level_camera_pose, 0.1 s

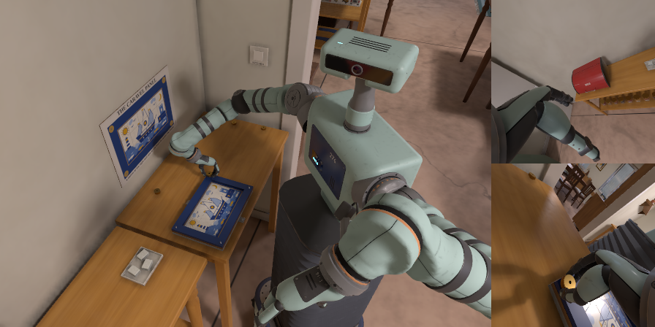R -148 1048 1019, 0 100 0, 100 0 5, 19, tips 12 21 104, 18 54 105, 3 52 105. L 68 517 219, 0 100 0, 95 0 31, 81, tips 13 10 103, 18 -89 104, 3 -90 105. Base. Camera 1092, 0 70 72, 100 0 0
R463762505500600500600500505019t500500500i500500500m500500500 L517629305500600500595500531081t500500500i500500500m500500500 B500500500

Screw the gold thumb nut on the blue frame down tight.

R463762505500600500592500460004t502509498i499493498m500498499
